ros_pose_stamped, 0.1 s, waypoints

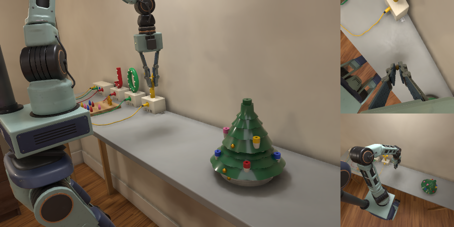R 410 3 204, 0 1 -100, 95 -33 0, 12. Base. Camera -198 -901 438, 57 76 -32, 78 -62 -8
pose: {position: {x: 0.4095, y: 0.0029, z: 0.2038}, orientation: {x: -0.814, y: -0.581, z: -0.003, w: 0.004}}
gripper: {position: 0.0123}
base: {forward: 0.0000, left: 0.0000, turn_left: 0.000}

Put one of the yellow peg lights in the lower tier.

pose: {position: {x: 0.4232, y: -0.0988, z: 0.2027}, orientation: {x: -0.885, y: -0.466, z: 0.000, w: 0.000}}
gripper: {position: 0.0093}
base: {forward: 0.0003, left: -0.0001, turn_left: 0.000}
